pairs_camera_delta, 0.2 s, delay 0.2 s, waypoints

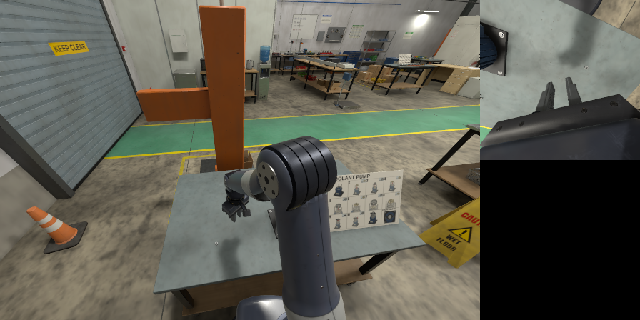R -16 250 708, 0 79 62, -71 44 -56, 25. Base. Camera 1580, 0 -79 -61

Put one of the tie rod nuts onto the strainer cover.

position x=-63 y=+80 z=+36 rotation rx=-0.1 ry=-9.3 rz=-7.1 | base forward=+0 left=+1 turn_left=+0.0
